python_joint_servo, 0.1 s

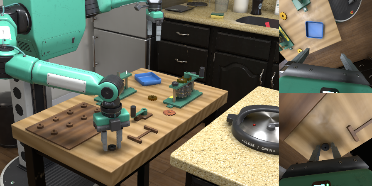R joints 83 38 -91 62 -92 82 -125, 742 -343 17, 0 0 -100, 51 86 1, 38. L joints 108 72 -93 127 -77 97 -69, 436 329 203, 1 -1 -100, -82 58 -2, 110. Torso joints 614. Base. Camera 1488 -1197 699, -55 74 -40, 80 60 1
right.servo_j([1.452, 0.660, -1.591, 1.088, -1.610, 1.437, -2.179])
right.gripper.move(0.038)
left.servo_j([1.887, 1.250, -1.624, 2.217, -1.351, 1.691, -1.205])
left.gripper.move(0.110)
torso.move(0.614)
base.move(0.000, 0.000, 0.000)

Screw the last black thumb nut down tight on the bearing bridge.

right.servo_j([1.450, 0.662, -1.587, 1.089, -1.607, 1.432, -2.181])
right.gripper.move(0.020)
